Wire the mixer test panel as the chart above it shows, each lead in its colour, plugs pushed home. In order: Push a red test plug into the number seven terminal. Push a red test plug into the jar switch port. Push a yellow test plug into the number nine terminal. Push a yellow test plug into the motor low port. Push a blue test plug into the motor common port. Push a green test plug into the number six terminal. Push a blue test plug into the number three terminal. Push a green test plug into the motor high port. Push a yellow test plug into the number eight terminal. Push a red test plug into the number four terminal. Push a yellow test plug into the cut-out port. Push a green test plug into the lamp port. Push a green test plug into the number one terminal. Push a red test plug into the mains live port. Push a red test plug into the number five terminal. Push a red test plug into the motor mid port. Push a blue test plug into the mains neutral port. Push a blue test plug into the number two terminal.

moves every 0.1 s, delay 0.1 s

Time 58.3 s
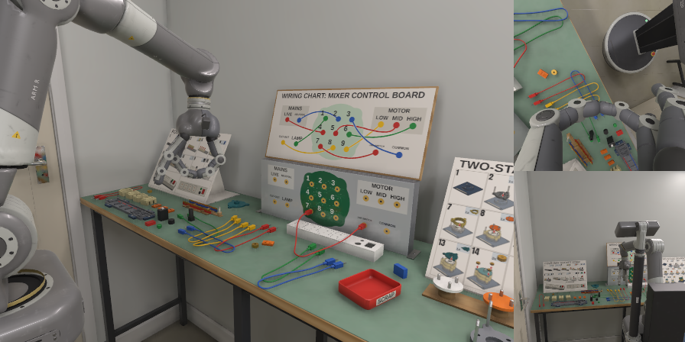C513 R461551464496599485407491465000t500490658i530597675m500508661r470598675e414460391

R500499501
R500500500500500500500
hold
hold
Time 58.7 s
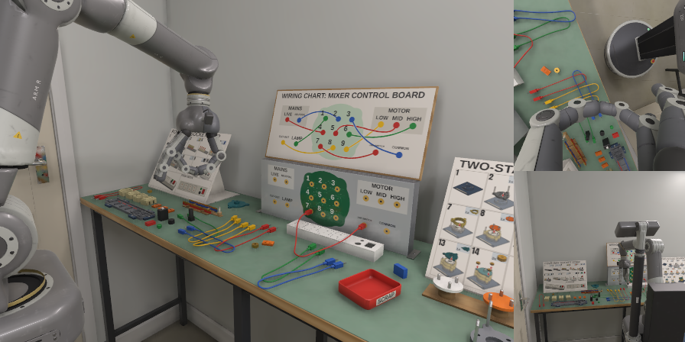C513 R461550464497599484408491462000t500490658i530597675m500508661r470598675e414460391

hold
hold
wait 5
R500507502502507501500m500489493
R499515503504514501500t500505497i500505498m500491495r500504498
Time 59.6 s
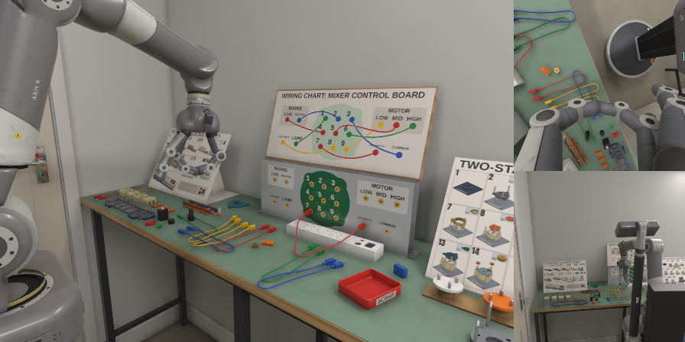C513 R461551464496599485406491466000t500490658i530597675m500508661r470598675e414460391

R499518503505516501500t500498498i500513493m500499497r500515491
R498517503506516501500t500493500i500521487m500507499r500521486
R499516503506516501500t500492500m500508499r500520486
R499516503506516501500i500514490r500513490
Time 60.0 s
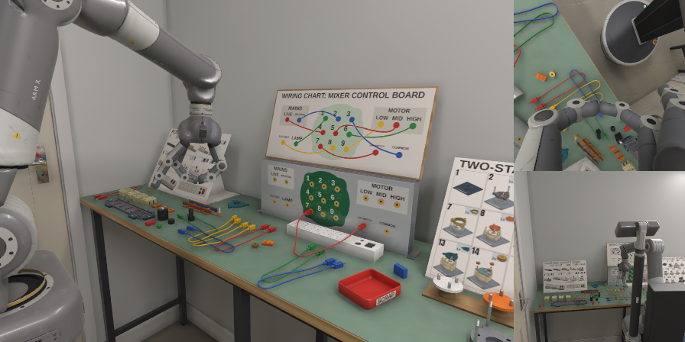C513 R460559466492600494401491490004t500485658i530615664m500513659r470617663e415460391

R498517504506516500500i500509493m500504501r500508494
R498518503506516500500
R498518503506516500500
R499518503505516499500
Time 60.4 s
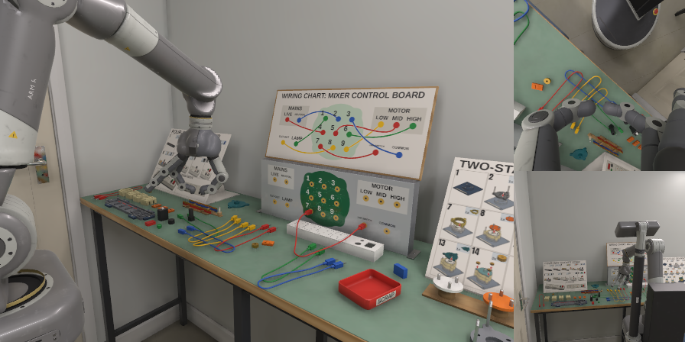C513 R459567468491600505402491515011t500482658i530624658m500516660r470625657e414460389

R498518503505516498500
R498519503506516498500
R498520503506516498500
R497521503506516498500
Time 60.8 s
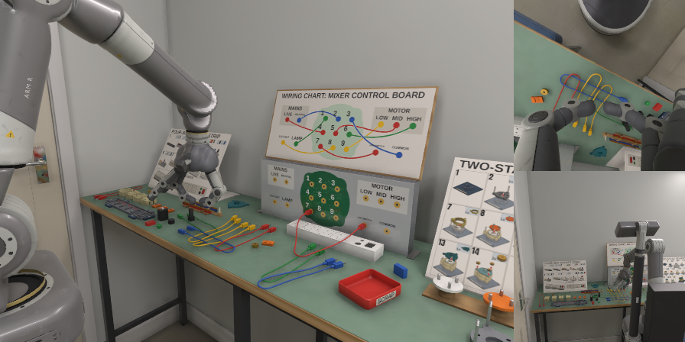C513 R459575469495599513407491536011t500482658i530624657m500516660r470625657e412459389

R496522503506515498500
R497524503506515498500
R497528503505516497500
R497531503505515497500
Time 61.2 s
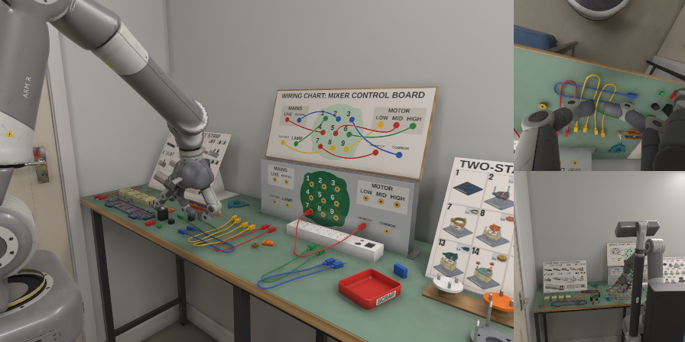C513 R458586471502598521418490557011t500482658i530624657m500516660r470625657e412460390

R497534502504510497500
R499535501502505498500
R500528500501502499500
R499519500
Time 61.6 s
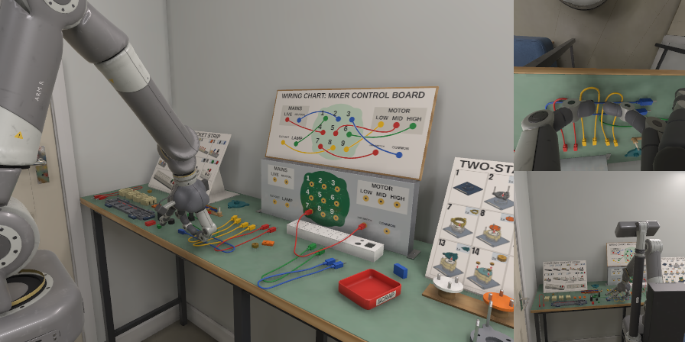C513 R457601472508597524427489567011t500482658i530624657m500516660r470625657e418462396

R499508500
hold
hold
Rt500505501m500495500
hold
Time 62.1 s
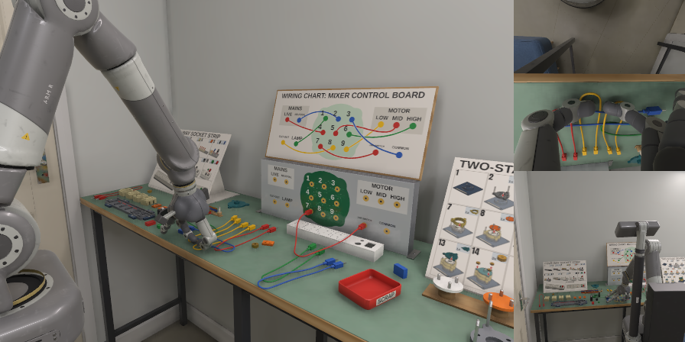C513 R457603472509596525427490567011t500482657i530624657m500516660r470625657e418463397

R499502500m500495500
Rt500504500m500495500
Rt500504500m500495500
Rt500504500m500495500
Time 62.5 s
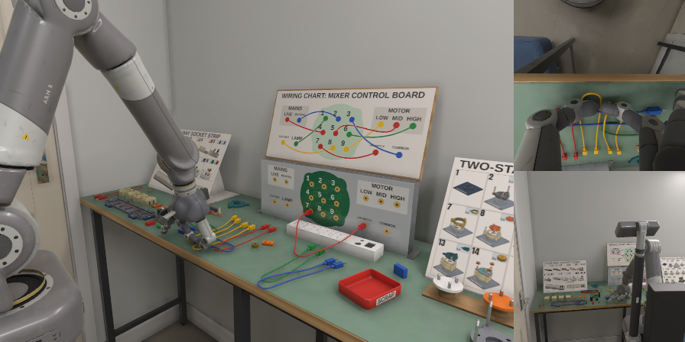C513 R457603472509596525427490567000t500487658i530624657m500510661r470625657e418463397

Rt500504500m500494500
Rt500504500m500499499
Rt500504500
Rt500505499
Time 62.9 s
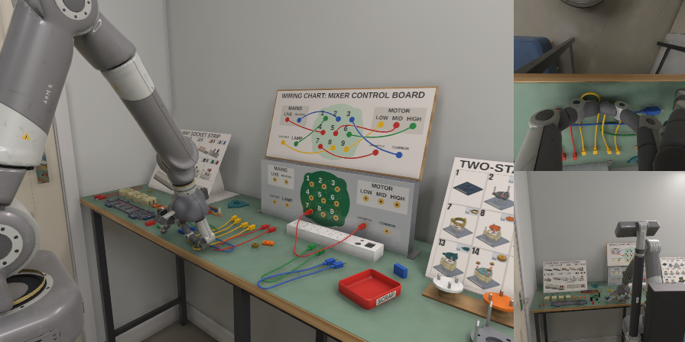C513 R457603472509596525427490567000t500490658i530624657m500509661r470625657e418463397

R500502499
Rt500500499m500497499
Rt500502498i500497503m500493497r500498502
Rt500504497i500493506m500490495r500494505
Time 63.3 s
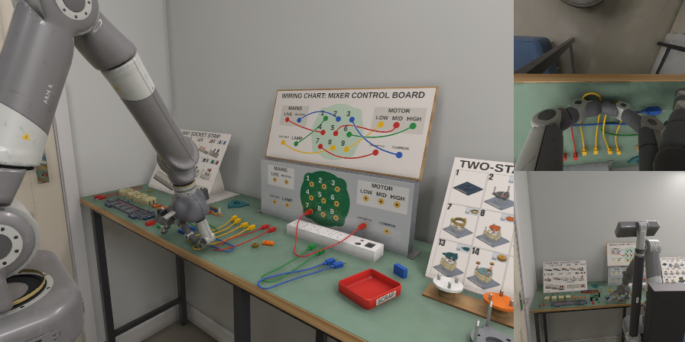C513 R457604472509596525427489567000t500491658i530623658m500510660r470624658e419463397

R500499499t500505497m500490495r500491507
R500493499i500492506r500492506
R500488500i500492506r500492506
R500485500i500492506r500492505
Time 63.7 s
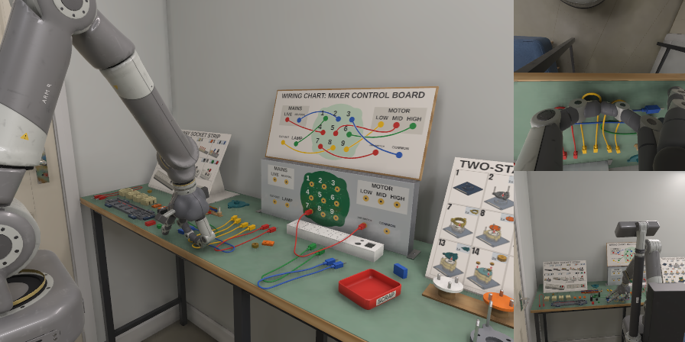C513 R457601472509596525427489567000t500491658i530615665m500509660r470615665e417462396

R500488500i500492505r500492505
Ri500492505r500492505
Ri500493504r500492505
Ri500493504r500492505
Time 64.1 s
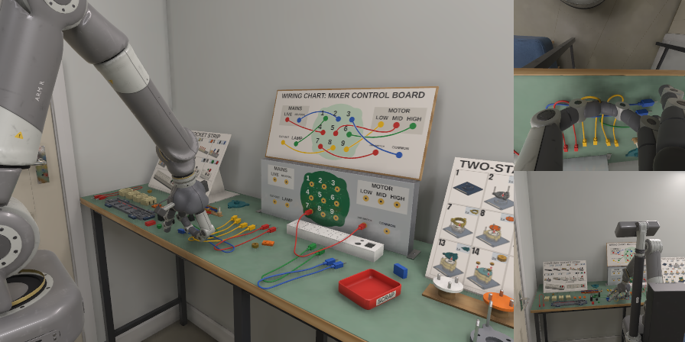C513 R457598472509596525427489567000t500491658i530605672m500509660r470605671e415461394

R500499500r500492504
Ri500495502
R500497500
R500491499499499501500i500497501r500497501
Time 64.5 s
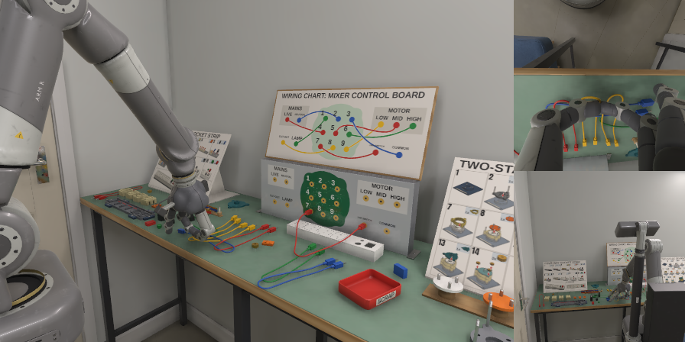C513 R457597472509596525427490567000t500491658i530598675m500509660r470597675e415461394

R499483497498497501500i500496502
R499478495498495502500
R499475494497493503500
R498474494495491504500i500499500
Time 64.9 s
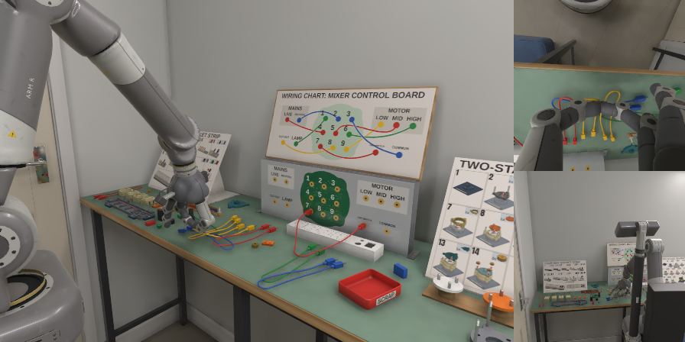C513 R456588470505597522422490562000t500491658i530595676m500509660r470595676e411459389

R499475493495490504500
R500475493495488503500
R501475494495486503500
R501476495494485503500
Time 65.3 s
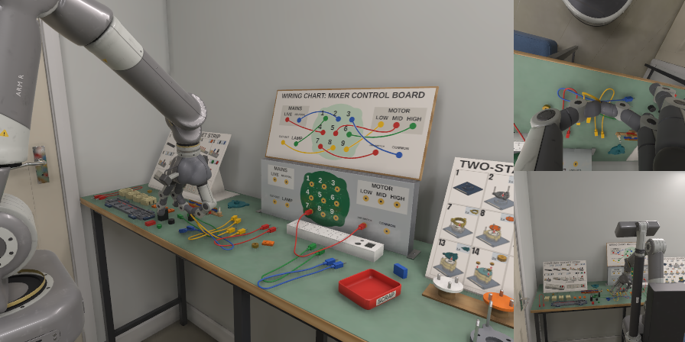C513 R456575466496599514411490545000t500491658i530594676m500509660r470595676e409458386

R502477496494484502500
R503478497495484501500
R503479497495484501500
R504480497495484501500
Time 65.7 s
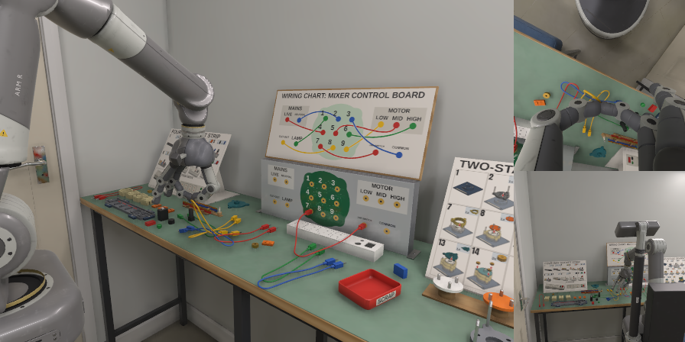C513 R457565464492600505403491522000t500491658i530594676m500509660r470595676e409459386

R504480498496484501500
R504480499496484501500
R505481500496484500500
R505482500497483500500
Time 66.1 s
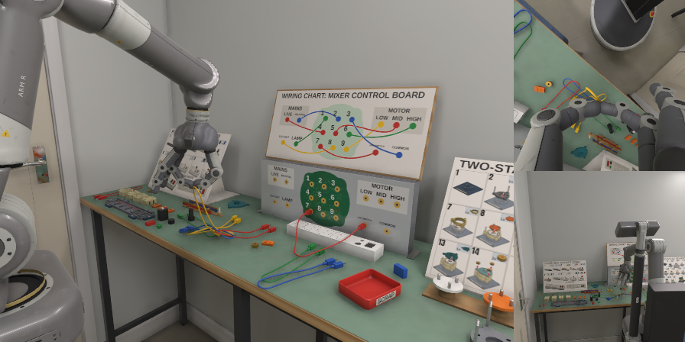C513 R459557464491600499400491501000t500491658i530594676m500509660r470595676e411459387

R504482500497484500500
R504484500497486499500
R503489501498490500500
R502495501499495500500
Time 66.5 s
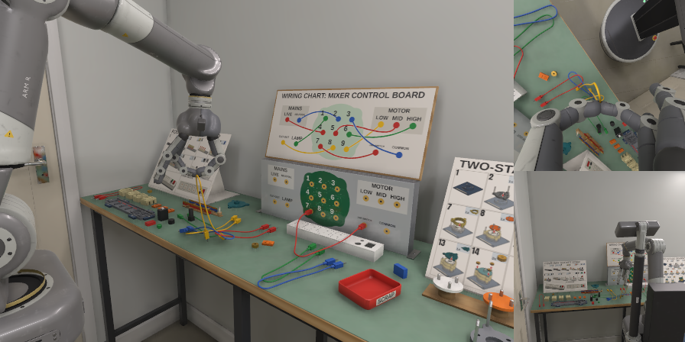C513 R460551464492600494403491479000t500491658i530594676m500509660r470595676e412459388

R501499500
hold
hold
hold
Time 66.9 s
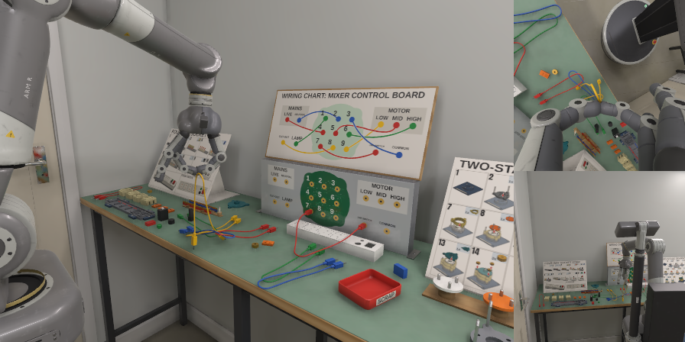C513 R460550464493599493403491478000t500491658i530594676m500509660r470595676e412459389

hold
R499494499
R499488499
R499485499
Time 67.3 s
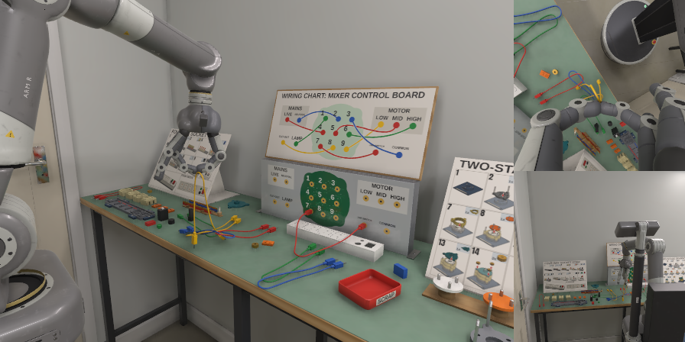C513 R460548464493600493403492478000t500491658i530594676m500509660r470595676e411459388

R499486499
R499486499
R499485499
R499486499
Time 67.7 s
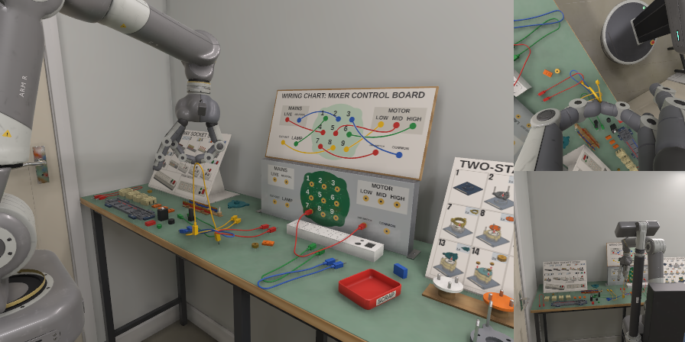C513 R460540463493600493403492478000t500491658i530594676m500509660r470595676e410459387

R500488499
R500493499m500490494
hold
R500500500
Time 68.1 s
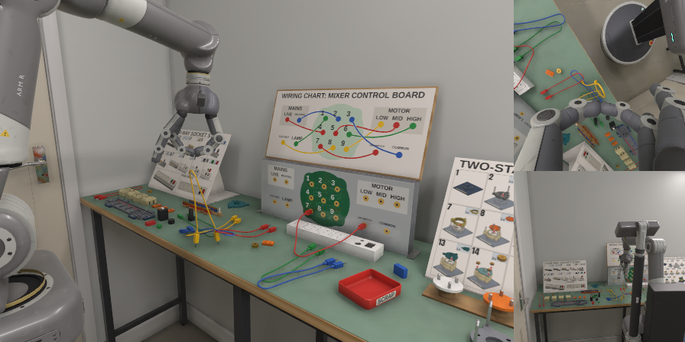C513 R460538463493600493403491478000t500491658i530594676m500509660r470595676e409459386

hold
hold
hold
hold
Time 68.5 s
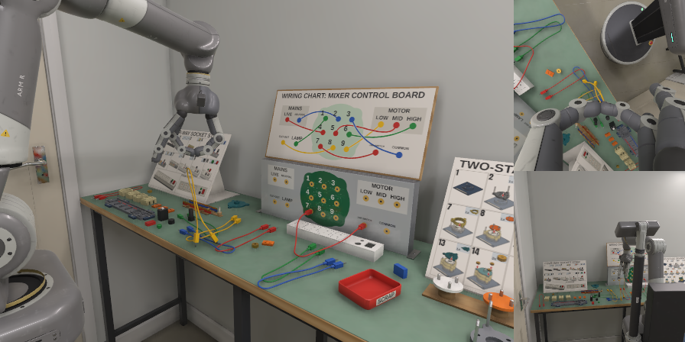C513 R460538463493599493403491478000t500491658i530594676m500509660r470595676e409459387

hold
hold
hold
hold
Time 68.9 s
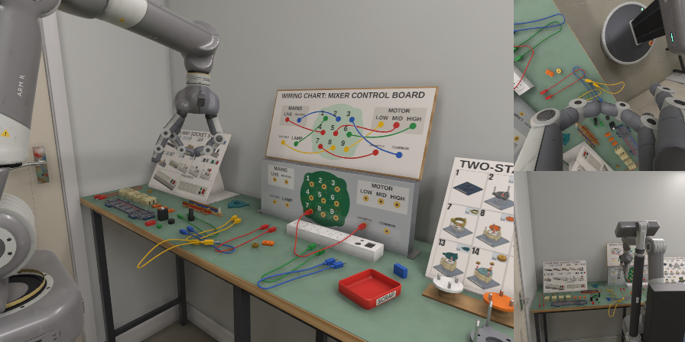C513 R460538463493599493403491478000t500491658i530594676m500509660r470595676e409459387

hold
hold
hold
hold
